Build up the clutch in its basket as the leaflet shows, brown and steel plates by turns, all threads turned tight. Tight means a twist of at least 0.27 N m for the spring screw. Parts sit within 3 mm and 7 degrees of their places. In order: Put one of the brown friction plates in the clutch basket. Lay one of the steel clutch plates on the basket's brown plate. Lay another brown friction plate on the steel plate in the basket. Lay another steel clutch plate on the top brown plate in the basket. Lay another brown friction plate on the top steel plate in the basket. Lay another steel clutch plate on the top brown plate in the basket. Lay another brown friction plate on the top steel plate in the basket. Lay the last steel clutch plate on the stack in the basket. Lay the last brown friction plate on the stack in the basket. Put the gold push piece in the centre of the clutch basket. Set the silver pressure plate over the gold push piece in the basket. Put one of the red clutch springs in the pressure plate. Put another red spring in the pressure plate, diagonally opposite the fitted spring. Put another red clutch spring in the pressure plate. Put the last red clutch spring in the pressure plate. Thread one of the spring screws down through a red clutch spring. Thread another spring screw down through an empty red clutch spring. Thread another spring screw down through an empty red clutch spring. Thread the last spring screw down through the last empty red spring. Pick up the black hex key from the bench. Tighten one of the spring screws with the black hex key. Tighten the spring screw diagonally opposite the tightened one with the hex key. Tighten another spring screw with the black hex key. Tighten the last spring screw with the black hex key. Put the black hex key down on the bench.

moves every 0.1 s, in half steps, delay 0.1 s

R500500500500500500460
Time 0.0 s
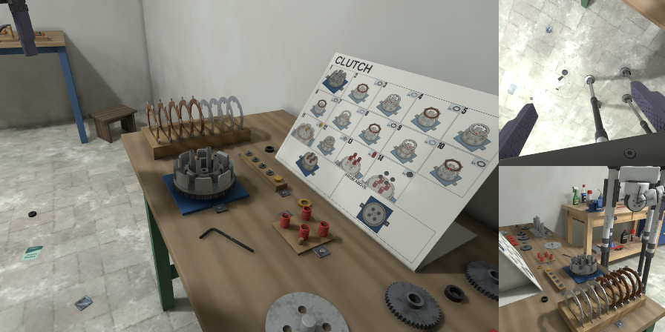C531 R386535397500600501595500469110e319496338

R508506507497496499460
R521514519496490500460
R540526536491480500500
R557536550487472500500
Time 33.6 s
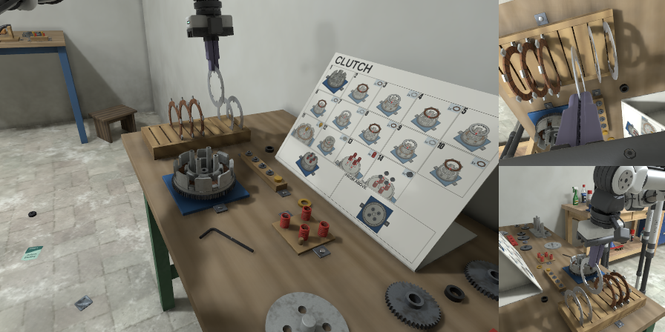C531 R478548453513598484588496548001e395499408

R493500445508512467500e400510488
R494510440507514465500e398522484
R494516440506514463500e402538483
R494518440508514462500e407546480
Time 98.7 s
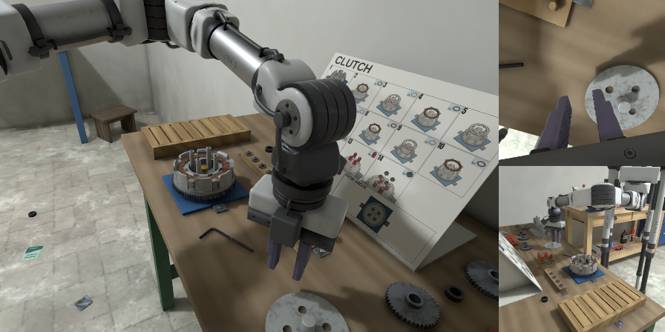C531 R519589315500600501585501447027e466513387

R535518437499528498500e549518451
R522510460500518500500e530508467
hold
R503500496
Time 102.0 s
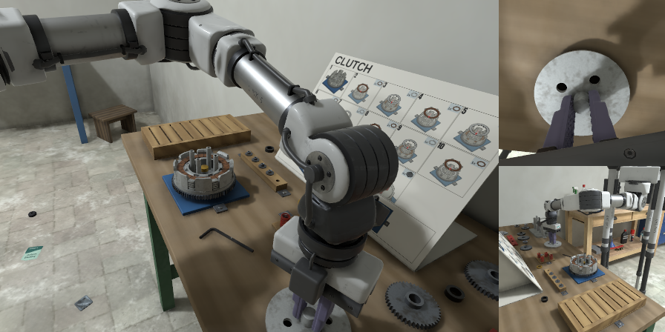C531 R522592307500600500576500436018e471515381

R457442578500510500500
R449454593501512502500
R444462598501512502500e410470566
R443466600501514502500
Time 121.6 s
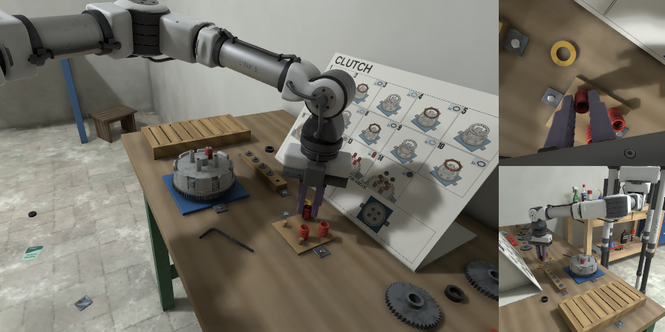C531 R532594360500600500596500472017e450519399

R454438516e454460521
R432438525
R416448529
R408456531
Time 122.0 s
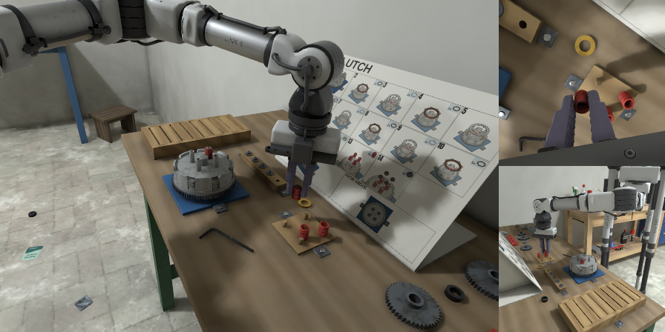C531 R521583364500600500596500472017e437512405

R404462531e406472527
R402468532e397468523
R403470534
R401478534
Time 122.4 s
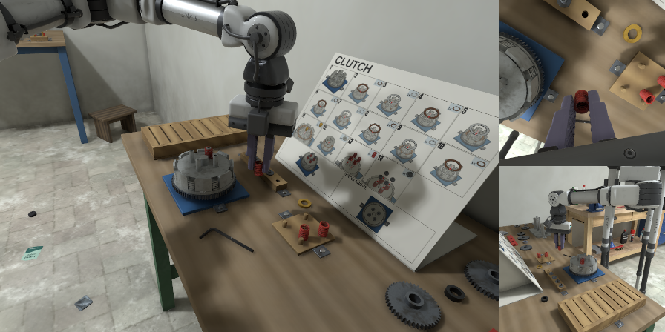C531 R502575370501600500596500472017e417506409

R401484534
R402492532e393492500
R419500525e411494496
R445510519
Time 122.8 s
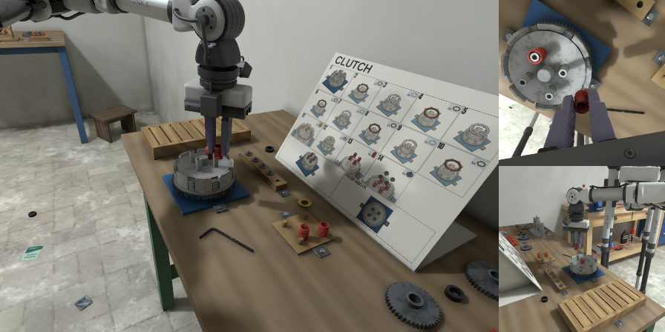C531 R483572377500600500596500472017e396505410

R470514511
R489510505
R498504501
hold
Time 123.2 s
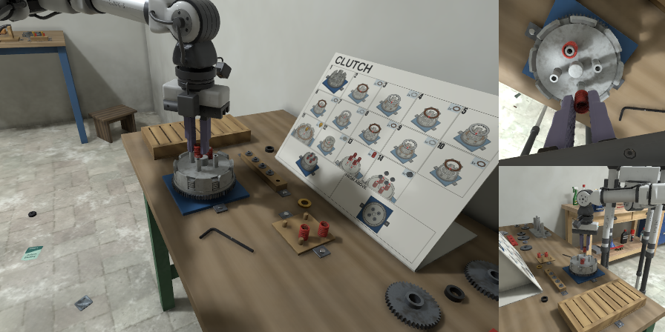C531 R477574379500600500596500472017e392506410

hold
R500500500
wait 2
R498504501
R498506501
R498508501
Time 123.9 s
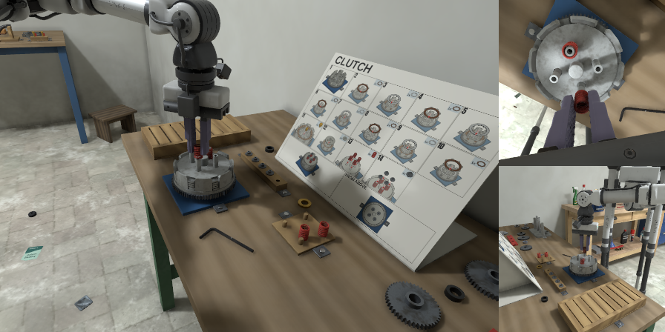C531 R477575379500600500596500472017e392506410

R498508501
R500508500
R500510500502498499500
R500510500
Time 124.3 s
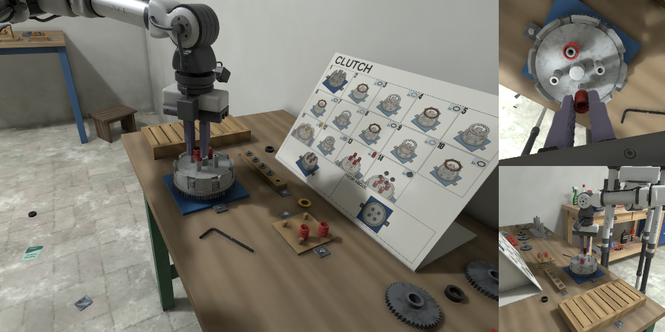C531 R477576379500600500596500473017e392507410

R500512500
R500512500
R500512500
R500510500
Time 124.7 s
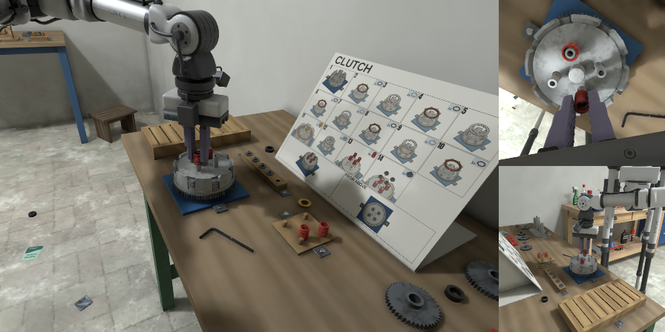C531 R477579379500600501596500473017e392508410

R500510500
R500512500
R500512500
R500510500
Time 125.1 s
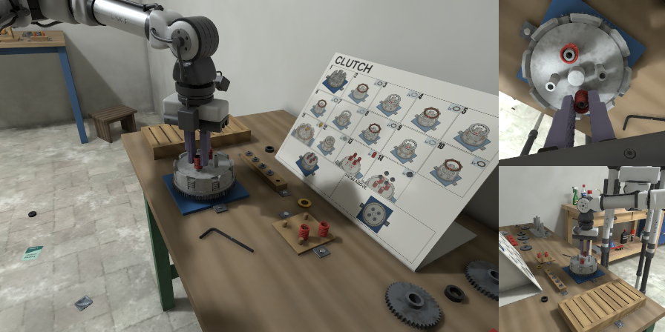C531 R477581379500600501596500473017e392510410

R500508500
hold
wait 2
R500500500500500500510
hold
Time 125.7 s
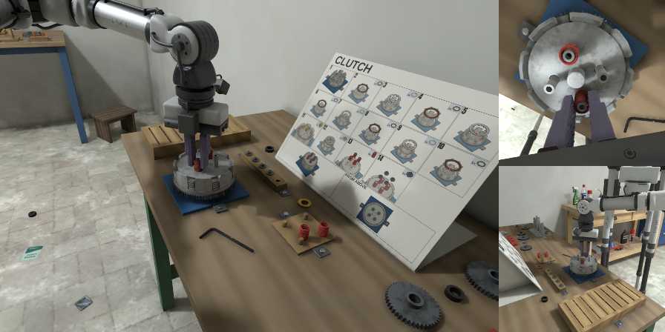C531 R477582379500600501596500473017e392510411

hold
hold
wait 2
R500494500
R500482500
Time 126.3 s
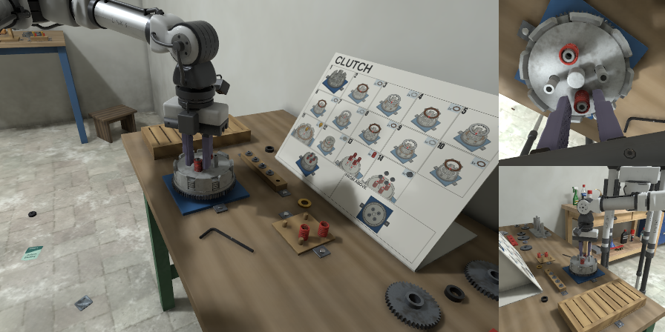C531 R477582379500600501596500473027e392510411

R504462498e496478497
R509440495e500464496
R526446485500504500500e526472498
R551474468498506501500e562486502
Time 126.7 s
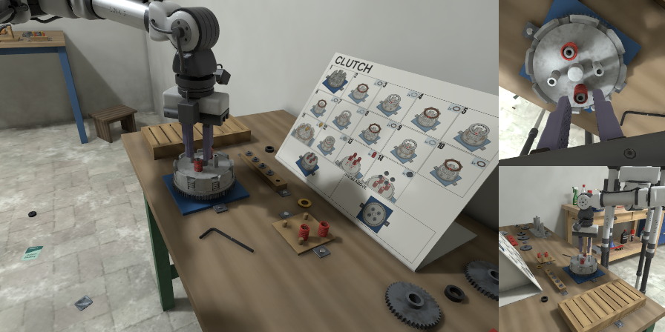C531 R478573379501600501596500473027e394505410

R575508453498508501500e594502504
R589528446500508500500e616514499
R593536444500510500500e620520493
R594538441500510500500e619524487
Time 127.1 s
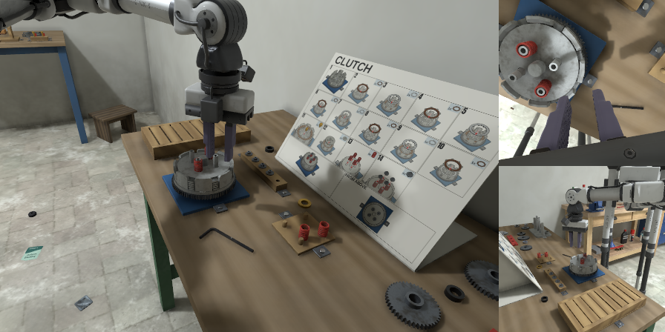C531 R493575369500600500595500468027e415507410

R595538443500508500500e615526480
R594538441500508500500e610528474
R594538441499510498500e607524464
R594536441501510497500
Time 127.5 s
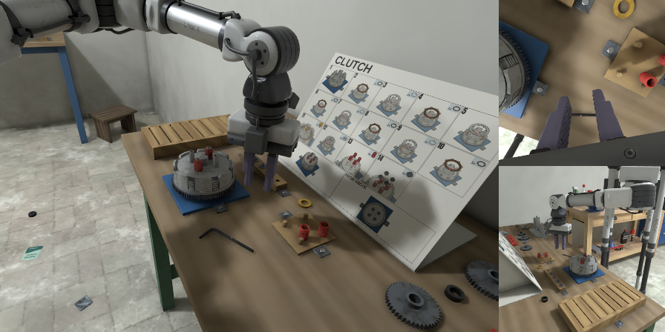C531 R512583358499600500593501462027e438512405

R584532449502508499500
R567526459500506500500
R544518476
R520508490499502498500
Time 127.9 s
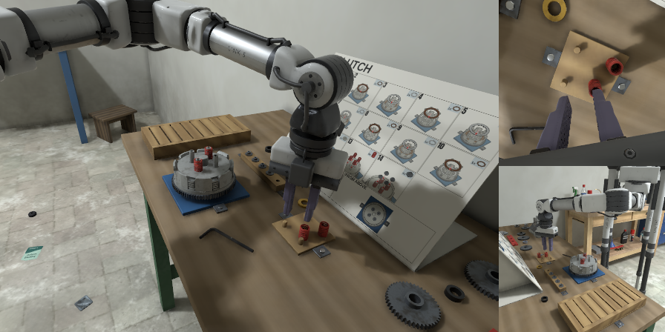C531 R527589348499600500590501457027e453517397

hold
hold
hold
R499506498
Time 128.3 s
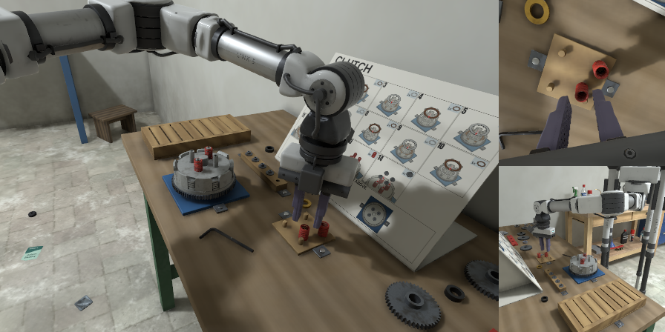C531 R528589347500600500590500457027e453517397

R499512498
R499522498e504506498
R500526500e504506498
R500524500
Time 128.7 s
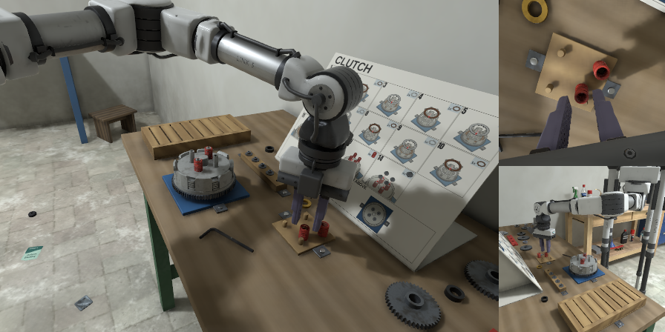C531 R528592347500600500590500457027e454518397

R500520500
hold
hold
hold
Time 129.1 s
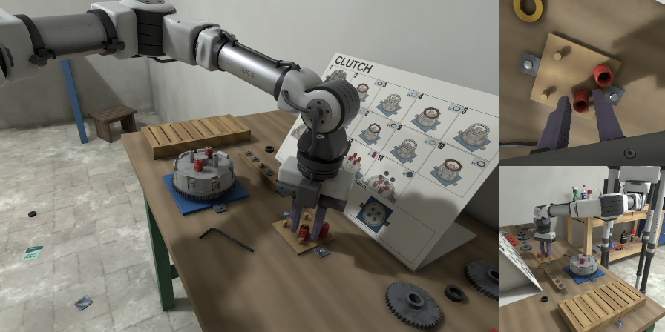C531 R528596347500600500590500457027e454520397

R500500500500500500474
hold
hold
hold
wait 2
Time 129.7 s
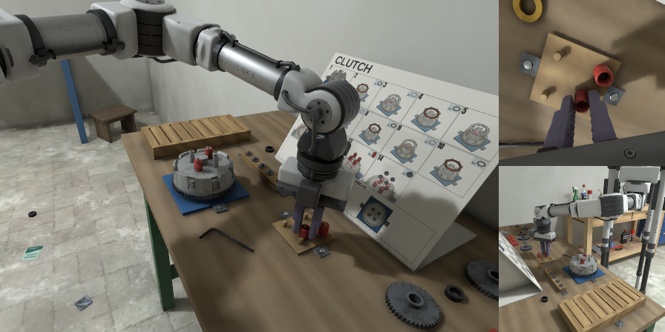C531 R528596347500600500590500457017e454520397

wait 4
R500498500
R500488500
R499474503500502500500
R487456509500508500500
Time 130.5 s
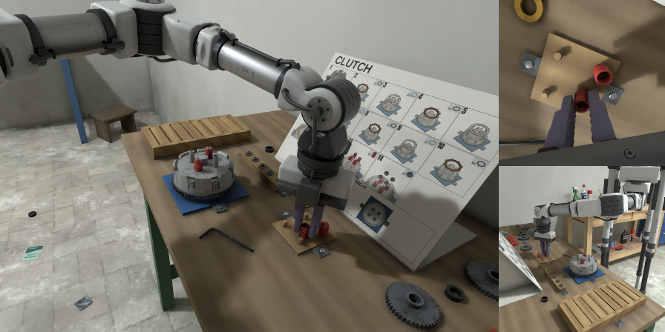C531 R528593347500600500590500456017e454519397

R473446518500518500500
R460448527500528500500e455464523
R449458537500536500500
R445464541500540500500
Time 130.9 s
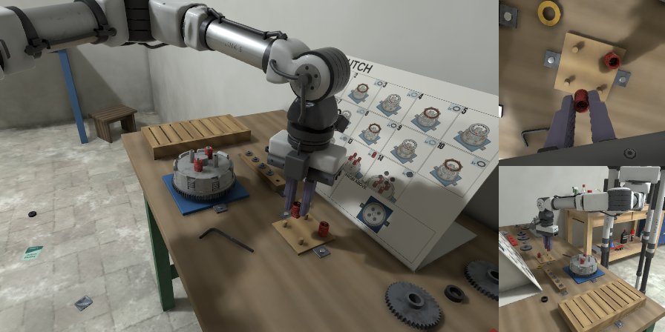C531 R521584352500600500581500441017e445513401

R442470541500540500500
R444474540501540502500
R442476541501540502500e433484523
R442478541498540501500e431484519
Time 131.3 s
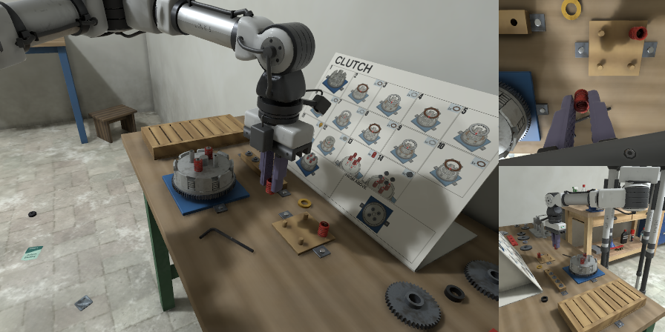C531 R510578360500600500561500421017e432510407

R442480541498540501500e429488518
R444482540500540500500
R445482541500542500500
R444486540500542500500
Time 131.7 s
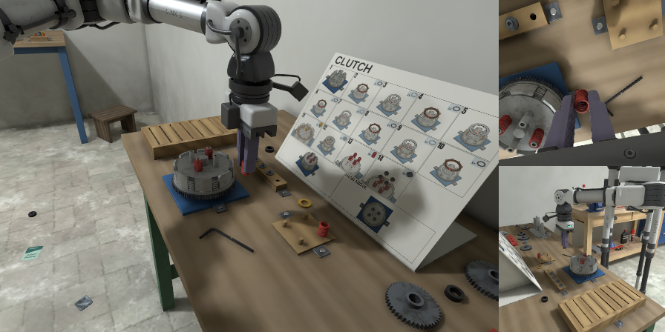C531 R499574368501600500537500407017e417509410

R442488541501540502500
R442490541501540502500e428498505
R444490540500540500500e431500501
R444492540500540500500e430504499
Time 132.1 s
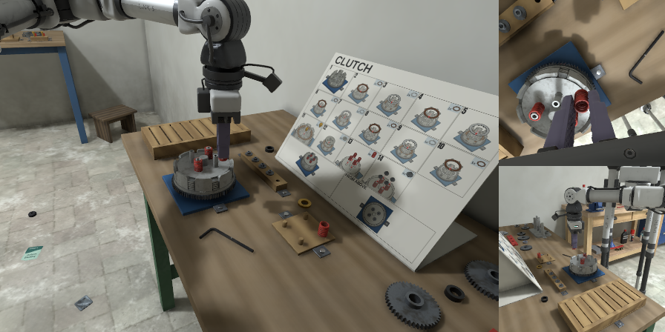C531 R487572377501600500509500400017e402509411

R444496540500540500500e429510498
R444502540498540501500e430512495
R447506538498538501500e434512493
R457512531500530500500
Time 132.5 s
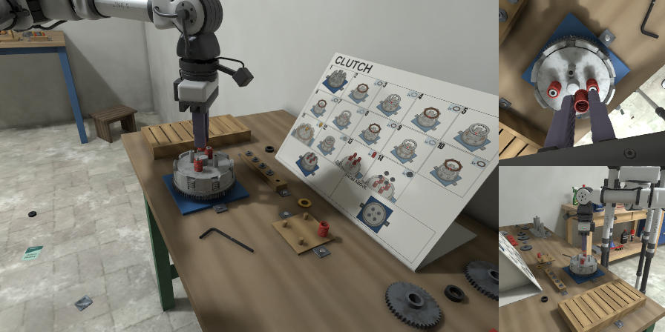C531 R476572384500600499482500402017e388512410

R472516521501520502500
R487512509501510502500
R496508504
hold
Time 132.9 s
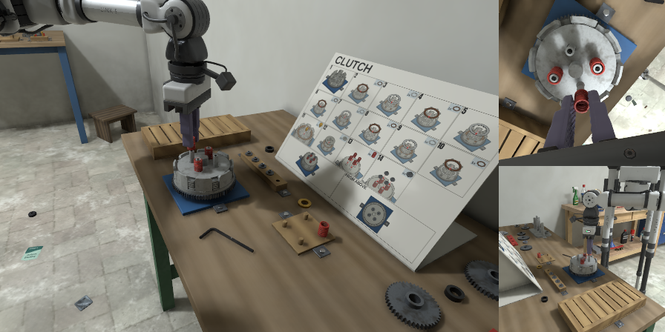C531 R472574387500600500473500404017e384513410

hold
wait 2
R502502499499500498500
R503506501501500497500
R501508502
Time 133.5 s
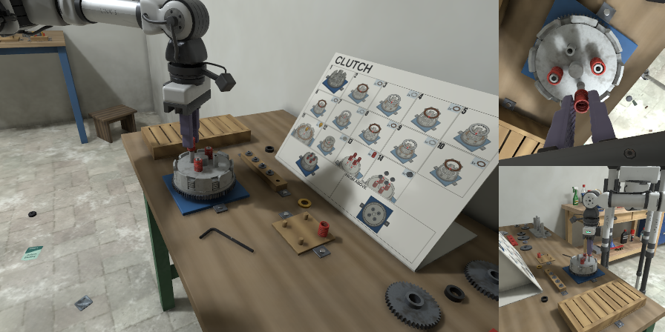C531 R473575387501600500473500404017e384514410

R500508500
R500508500
R500510500
R500510500
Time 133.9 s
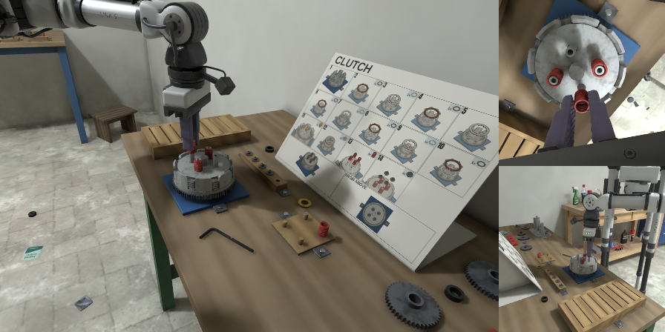C531 R473576387501600500473501404017e384515410

R500512500
R500512500
R500512500
R500510500
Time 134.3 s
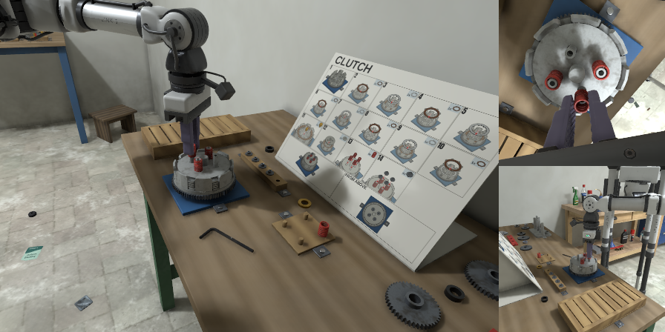C531 R473579387501600500473501404017e384516410

R500510500
R500510500
R500512500
R500510500
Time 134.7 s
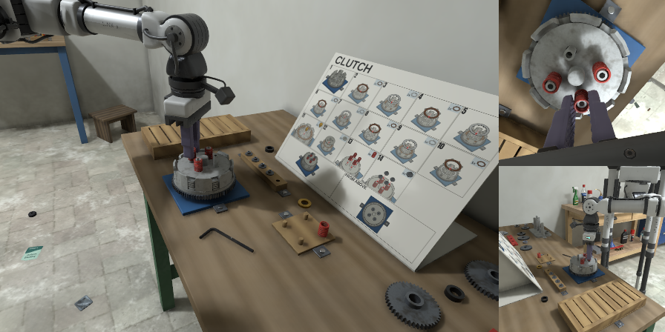C531 R473581387501600500473501404017e384518410

R500508500
R500504500
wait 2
R500500500500500500510
R500500500500500500509
hold
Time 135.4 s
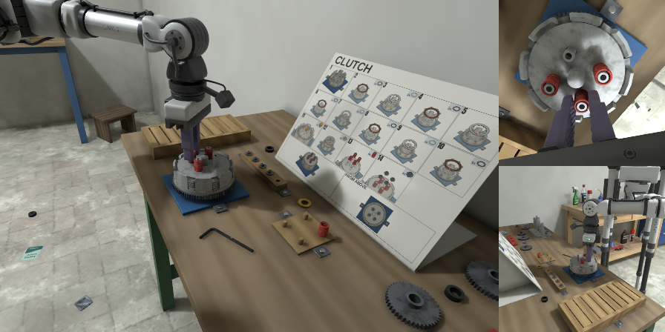C531 R473582387501600500473501404017e384518410

hold
hold
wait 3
R500494500
R500484500
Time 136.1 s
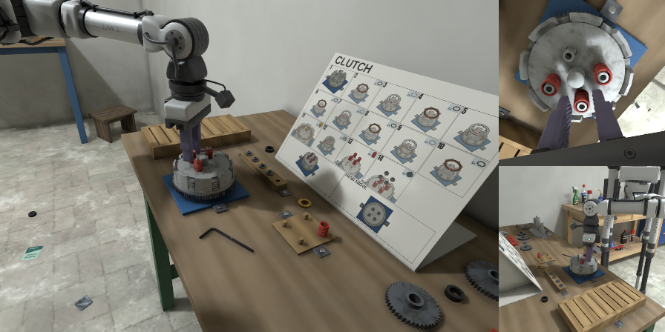C531 R473582387501600500473501404026e384518410

R505466497e506478499
R515448490e516468501
R538452478e543470505
R564478463e579486509
